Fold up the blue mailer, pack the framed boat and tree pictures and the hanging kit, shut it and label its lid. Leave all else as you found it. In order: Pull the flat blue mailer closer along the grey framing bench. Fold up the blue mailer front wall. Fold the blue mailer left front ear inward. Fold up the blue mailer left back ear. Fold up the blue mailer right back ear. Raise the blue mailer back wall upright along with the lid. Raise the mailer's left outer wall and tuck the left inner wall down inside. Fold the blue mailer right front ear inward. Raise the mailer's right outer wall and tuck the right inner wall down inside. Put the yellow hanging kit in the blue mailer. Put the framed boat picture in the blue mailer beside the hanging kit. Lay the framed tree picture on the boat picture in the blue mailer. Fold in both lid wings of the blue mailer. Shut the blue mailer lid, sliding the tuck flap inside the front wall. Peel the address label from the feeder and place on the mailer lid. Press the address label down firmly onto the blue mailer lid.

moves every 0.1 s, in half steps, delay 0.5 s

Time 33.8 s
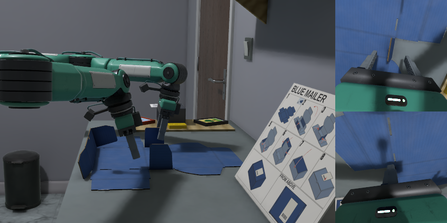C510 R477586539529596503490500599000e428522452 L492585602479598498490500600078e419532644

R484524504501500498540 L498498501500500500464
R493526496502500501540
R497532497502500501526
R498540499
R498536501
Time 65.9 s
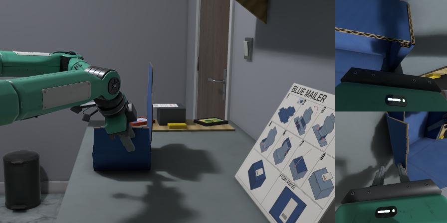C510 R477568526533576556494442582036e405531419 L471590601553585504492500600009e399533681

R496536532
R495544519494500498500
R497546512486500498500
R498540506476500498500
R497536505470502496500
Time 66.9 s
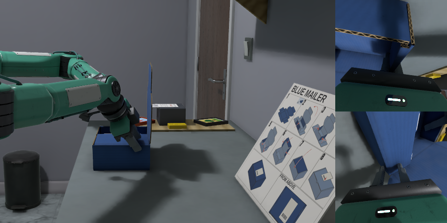C510 R477579545540580545493453588036e418532434 L471590602553585504493500600009e399533681

hold
hold
R498516501486500496500
R498526501473502493500
R498530499468502489500
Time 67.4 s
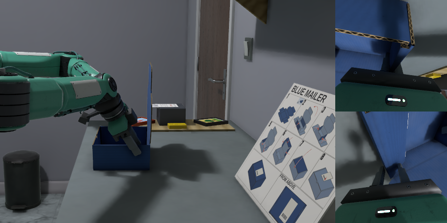C510 R477581545544583535493464593036e421530439 L471590602553585504493500600009e399534681

R499532498468502489500
R500530494467502491500
R498526491467500493500
R499522489466500495500
R499518489468502497500e521484551
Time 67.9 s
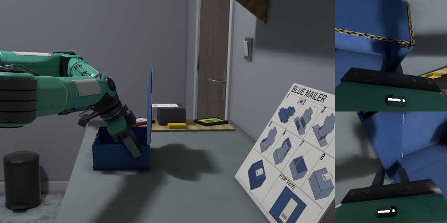C510 R477585545549584521493480598036e425528445 L471590602553584504493500600009e399534681

R500510494478500498500
R498508493
hold
hold
R499502489495502503490
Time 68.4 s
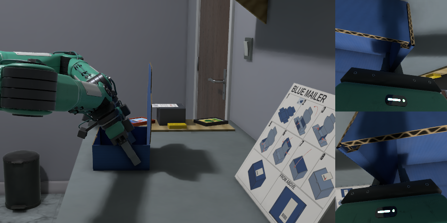C510 R478591544554584494493512599037e431525458 L471590602553585504493500600009e399533681

R500498485497502503490
R500496485499502502490
R501500490502502501490
R499498496512502501490
R498500499518502503490
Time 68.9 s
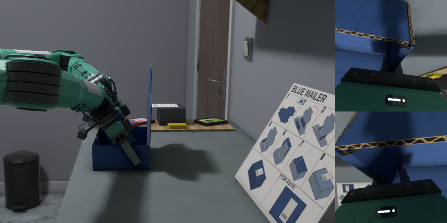C510 R477591544555584494492512599037e431524459 L471590601553584503494500600009e399532681

R500496500512500501491
R498498501502500501495
R497496503500500500495
R497496503 L498500499
R498498501
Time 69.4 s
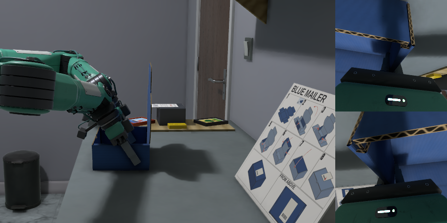C510 R478590542553584504493499600010e428526452 L471590602554584503493500600009e399532681

R497500495500498500500
R499504489498498499509
R499512487
R500524485
R500534485
R500540485
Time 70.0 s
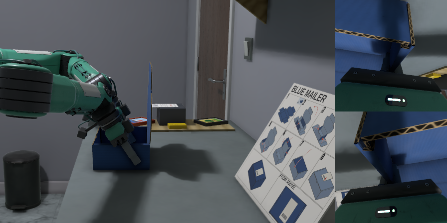C510 R478591542553584504493499600008e428526452 L471590602553584504493500600009e399532681

R501538488498500501509
hold
hold
R504528486
R504528486499498496510
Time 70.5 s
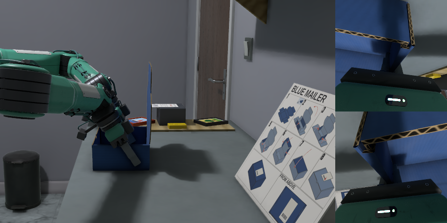C510 R477592542553584504493499600010e428527451 L470590601554584504493500600009e399532681

R504532485499498496503
R505534483
R505540483
R507546483
R506550485
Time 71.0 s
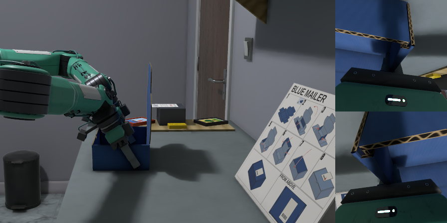C510 R477593542551586504493499600019e428528452 L470590601554584504493500600009e399532681

R506552487
R507552489
R506546491
R507526498
R506504502
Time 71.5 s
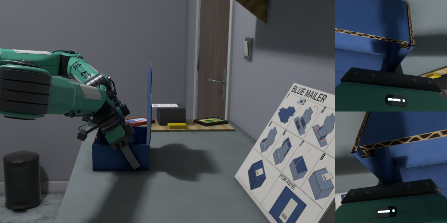C510 R477593542550587503493500600013e428528452 L470590601554584504493500600009e400532681

R496488501
R485478500
R484482500
hold
hold
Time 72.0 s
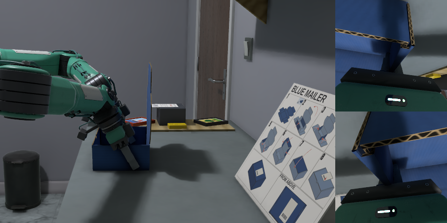C510 R476594542548588504493500600013e428528452 L470590601554584504493500600009e399533681

R498498499
hold
R498498499
hold
R496498501
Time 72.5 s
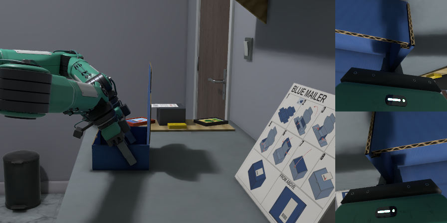C510 R475590542553585504492500600013e428526451 L471590601553584503494500600009e399532681

hold
hold
hold
L508510502510498503511
L515520504518498503500
L512532503514498502500
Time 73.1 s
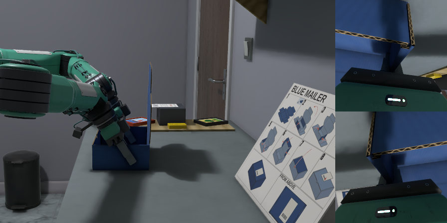C510 R474590542553585504492500600013e428526451 L471590601553585503494500600009e399532681

L503538503
L501544502
L501550504
R504502501
L503544503
L506524502498500491500
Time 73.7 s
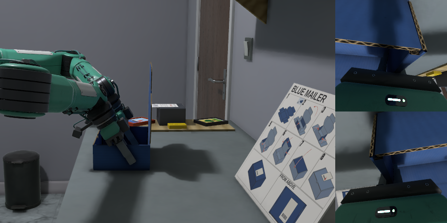C510 R474590542553585504492500600013e428526451 L473592602552585511493492599020e402533678

L506504500495500488500
L500488500493498488500
L492480498490498489500
L490480497492500492500
hold
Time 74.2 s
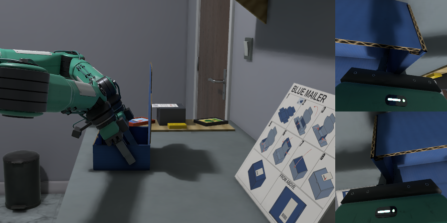C510 R474590542553585504492500600013e428527451 L472593602548587510494493600020e402533677

hold
hold
R498500499500500500523 L498500499500500500540
L496498499500500500540
L498498499500500500540
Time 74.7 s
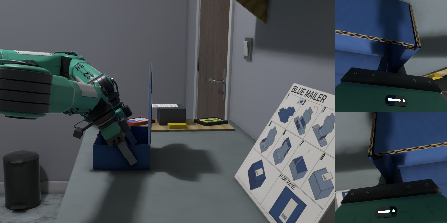C510 R474590542553585504492500600013e428526451 L471590601553585504493500600020e399533681

L498498499500500500534
hold
hold
R496494499 L496494501
R480472499499502510500 L480472499500500508500e502478501
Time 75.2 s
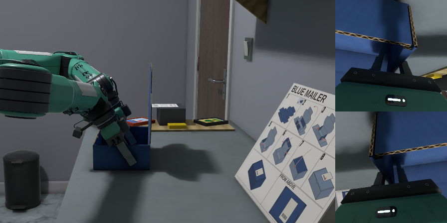C510 R474590542553585504492500600036e428526451 L471590601553585504493500600063e399534681

R463446498499502518500 L464446496499500518500e501462502
R458432495498500522500 L458432501498500522500e499460504
R462432488498500524500 L461430508498500524500
R466434480498500524500 L465432515499500527500
R474438474500502525500 L471440523500502525500
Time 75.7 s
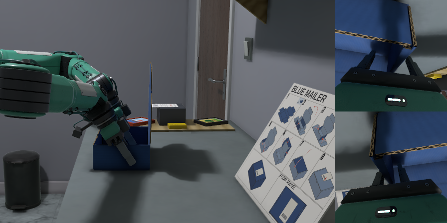C510 R474589542552585504493500600036e428525451 L470589601552586504493500600086e399531681

R484458473503514519500 L483462533502514517500
R490478475507528514500e491490487 L493486542504528509500
R494486478509534513500 L496500547504532507500
R495488480511536511500 L496502545505532505500e474502526
R496488478511536511500 L499502543505534505500e478498521
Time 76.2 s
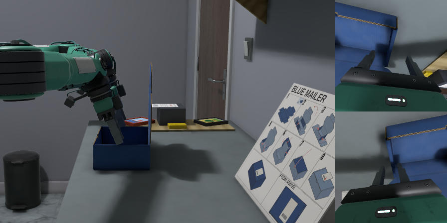C510 R464571539532595502493500600036e425515447 L460571604531595502493500600086e397521684

R494488478510534511500 L497500543505534505500e478498519
R496488478510534511500 L496500545505534505500
R495488480510536511500 L496500545505534505500
R493488480510536511500 L498500545505534505500
R496488478510534511500 L502500546505534505500
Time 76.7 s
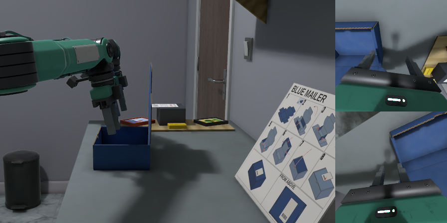C510 R462565532520598503521492597036e422514442 L459568615523597499520497598086e390521691

R496488478510534511500 L523504552505532505500
R495486480511534511500 L547510556505534505500
R495488480510534511500 L557512559505534505500
R496488478510536511500e486498482 L556510561505534505500
R495486480510534511500e486498482 L554508560505534505500
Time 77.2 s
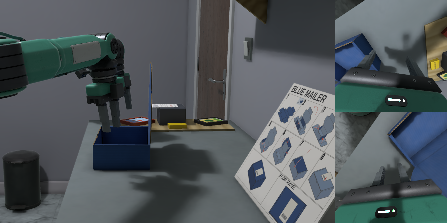C510 R461562526510599508556488582036e419515437 L459569629516599496554495584086e384522696

R496484478511534511500e486502482 L554510560505534503500
R495488480511534511500e486506482 L557510559505534503500
R495488480510534511500e484502481 L558510561505534505500
R497486481510534511500 L556510561505534505500
R497486481510532511500 L556510561505534503500
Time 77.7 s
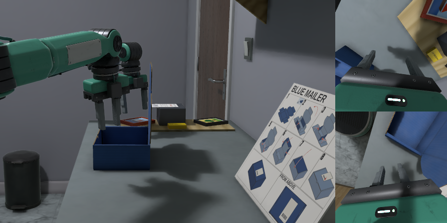C510 R460559520503599516581489557036e415515431 L474572646508600496579496562086e388523693

R497490489506520508500 L556510561505534503500
L551508555505530503500
L532504535504520501500
hold
hold
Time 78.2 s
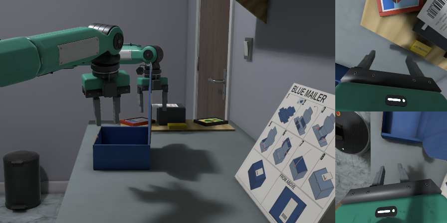C510 R459556515499597524595494529036e409516425 L488575661502600497593499536086e398524683

hold
hold
hold
R498500499
hold
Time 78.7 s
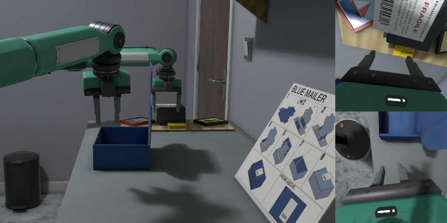C510 R459555515498597526597495524036e409516425 L497577671499600500598501518086e404525675

L496496499
hold
hold
hold
B503500500
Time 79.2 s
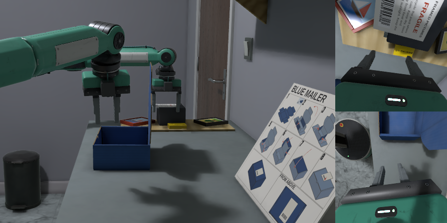C510 R459555514498597526597495524036e409516425 L497577671500600500598500518086e404525675

B513500500
B524500500
B528500500
B524500500
B512500500
hold
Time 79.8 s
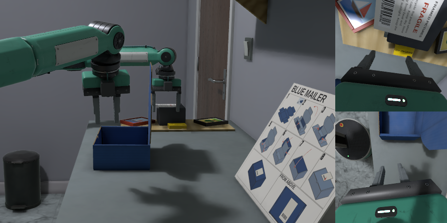C510 R460555514498597526597495524036e412516425 L498576671500600500598500518086e406525675

hold
hold
hold
hold
R500500500
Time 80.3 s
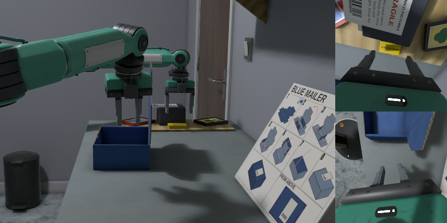C510 R473556516498597526597496524036e421516426 L510578672499600500598501518086e415524677

hold
hold
hold
L500518500
L502536501
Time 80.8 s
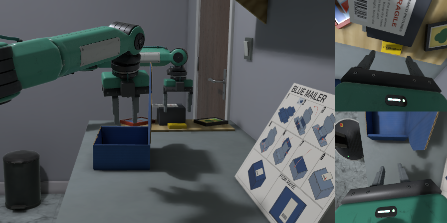C510 R471556516498597526597496524036e421516426 L509577672500600500598501518086e416525676

L499542502500502500500
L496542501
L496536501
L496530499
L498528499
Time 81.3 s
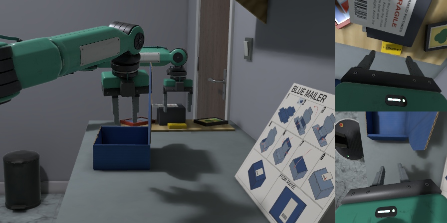C510 R471555516498597526597495524036e421516426 L509579672500600500598500518086e416527676

L498526499
L496514499
L496502499
hold
hold
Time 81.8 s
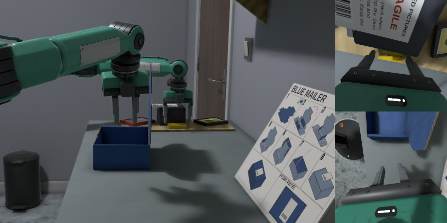C510 R471555516498597526597495524036e421516426 L509590673500600500599500517086e416532676

hold
hold
L498496501
hold
hold
L496498499
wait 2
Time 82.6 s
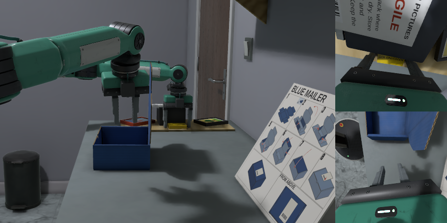C510 R471555516498597526597495524036e421516426 L509593673500600500599500517086e416533676

L496498501500500500497
hold
L498498499500500500497
hold
L498498499501500498497
hold
L496496499500500500497
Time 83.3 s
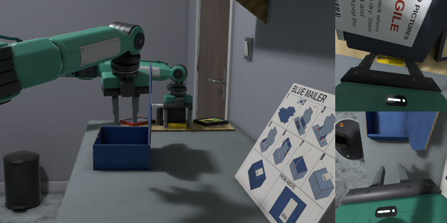C510 R471555516498597526597495524036e421516426 L509593673500600500599500517083e416533676

hold
L498498499500500500497
hold
L496498499500500500497
hold
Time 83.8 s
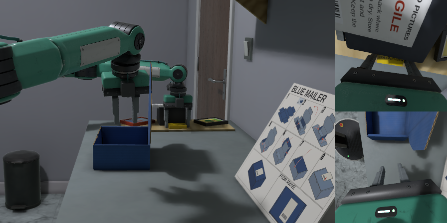C510 R471555516498597526597495524036e421516426 L509593673500600500599500517074e416533676

hold
hold
L498478501
L498454499
Re503502503 L497436489e506466493
L497430479
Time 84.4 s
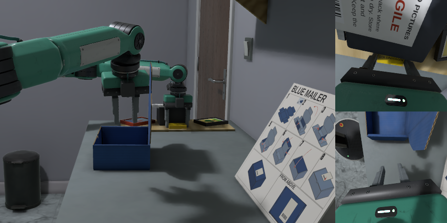C510 R471555516498597526597495524036e421516426 L509593673500600500599500517071e416533676

L499424475
L499430475
L498458485
hold
hold
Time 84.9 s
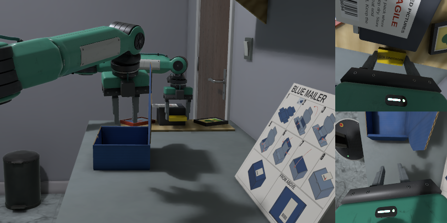C510 R471555516498597526597495524036e421516426 L509580671500600500599500517071e416526676

hold
L498498499 B499500500
B491500500
B478500500
L490492499 B470500500
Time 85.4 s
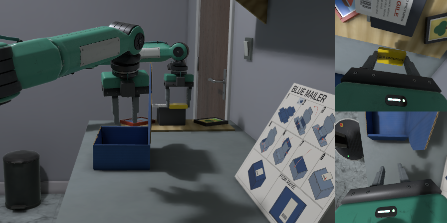C510 R471555516498597526597495524036e421516426 L509571667500600500599500517071e416522675

B474500500
B487500500
hold
hold
hold
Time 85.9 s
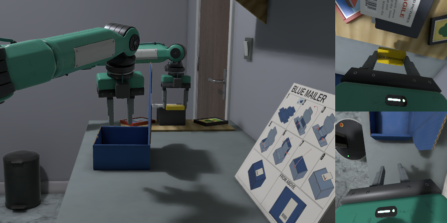C510 R463556515498597526597496524036e413516425 L502572666500600500599500517071e408522675

hold
hold
hold
hold
hold
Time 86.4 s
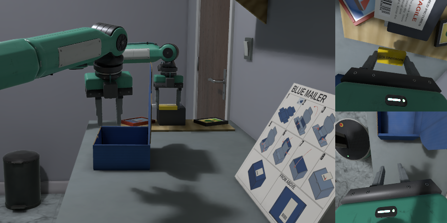C510 R461556515498597526597496524036e410516425 L500572666499600500599501517071e406523673

hold
L460492471
L425490440500502500500
L412490433500504500500
L413490431e462500542
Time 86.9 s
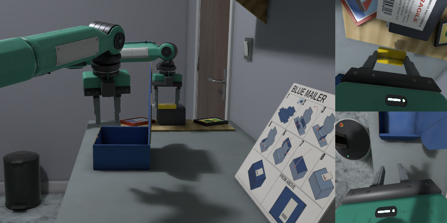C510 R460556514498597526597496524036e410516425 L498571666500600500599500517071e405522674

L415490430499502502500e466498534
L415490430498504501500e474502526
L415490430e478498521
L417494430499502502500e484500514
L436490421499504502500
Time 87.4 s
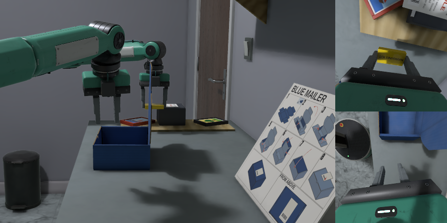C510 R460556514498597526597495524036e410517425 L479570650500600501599500515071e395523686

L460494411
L483498400500502500500
L499500394500504500500e554498444
L506500394e556494436
L506498392e556494430
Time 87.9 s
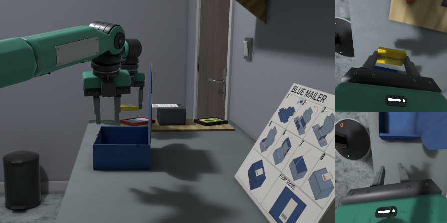C510 R460555515498597526597495524036e410516425 L459568630500600500599500512071e390522692

L506498392500502500500
L506498394500504500500
L506500394498504499500
L508500394
L508500394498502499500e541498410
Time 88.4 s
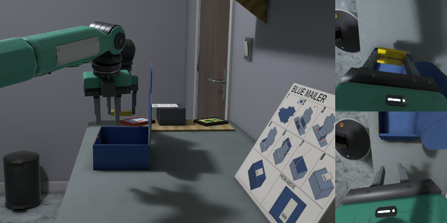C510 R460555514498597526597495524036e410516425 L460568600500600501600500510071e403521677

L507502396500504500500e535496408
L508518401e528506412
L508532415499502498500
L505522452
L500504485
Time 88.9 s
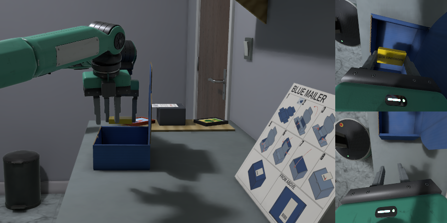C510 R460555514498597526597495524036e410516425 L463568574499600500600501507071e416521654

L497498503
hold
hold
hold
hold
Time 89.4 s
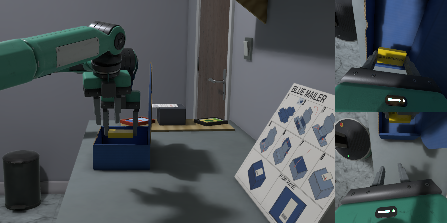C510 R460555514498597526597495524036e410517425 L465573555500600500600500506071e421523637

L499498504
hold
hold
hold
L498534501
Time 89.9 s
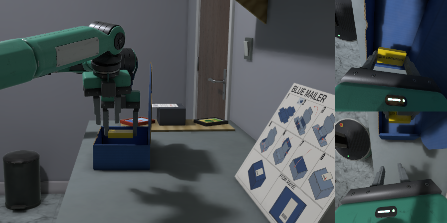C510 R460555514498597526597495524036e410517425 L465573555500600500600500506071e421523638

L498570501500502500500
L498582501
L498576501e499538498
L498554501e499524498
L498530501
L498512501
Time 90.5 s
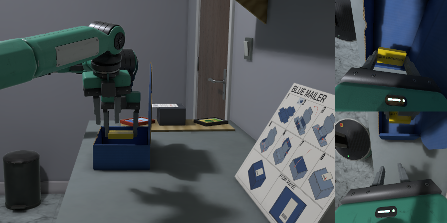C510 R460555514498597526597495524036e410517425 L465579556500600500600500505071e421528638

hold
hold
L498500501500500500525
hold
L498498501
